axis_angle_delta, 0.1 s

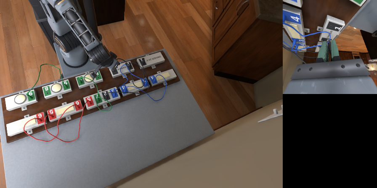R 293 173 117, -19 35 -92, -85 -52 -2, 11. Base. Camera 774 31 867, -33 26 -91, 41 91 11

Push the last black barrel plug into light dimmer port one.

position: -0.5 -0.3 -1.9; rotation: 0.43 0.77 -0.48 3.5; gripper: 0.0
base: 0.0 0.0 0.0
